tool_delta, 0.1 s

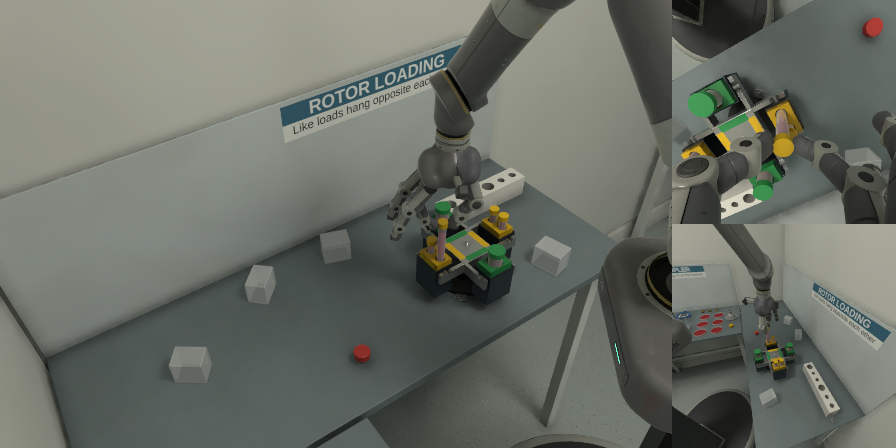R 160 755 875, -4 100 -1, -100 -4 -3, 15, tips 0 -21 175, 30 95 176, 0 17 178, -30 95 176. Base. Camera 980, -4 65 76, 100 6 0

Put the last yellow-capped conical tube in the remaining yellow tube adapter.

R499499532500500500486t500509497i500500500m500486494r500500500 B500500500
